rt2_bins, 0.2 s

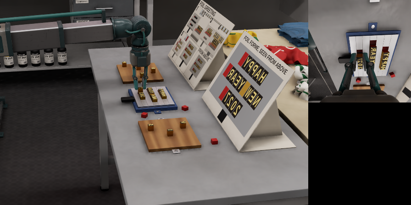R 820 25 54, 0 0 -100, 100 -1 0, 17. Base. Camera 482 -1742 808, 20 89 -42, 98 -21 2

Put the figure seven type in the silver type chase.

0 128 126 126 128 128 128 236 128 128 128
